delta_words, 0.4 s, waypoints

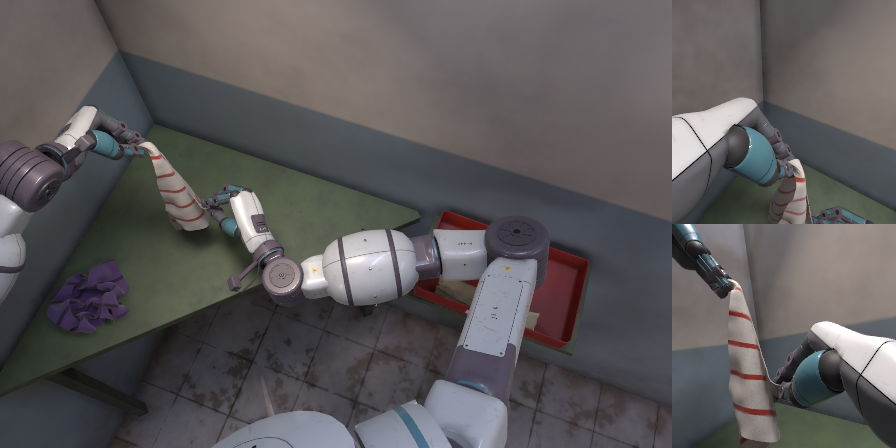R -269 1097 566, -75 49 45, 11 -58 81, 0, tips 19 52 153, 32 61 155, 6 59 154. L -373 899 586, 52 82 22, 39 0 -92, 0, tips 20 -50 153, 30 -62 155, 6 -58 153. Base. Camera 1286, 0 90 43, 100 0 0

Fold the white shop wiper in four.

R near 1t505528488i496481492m501493496 L right 0t504472489i498520491m500506496 B500500500
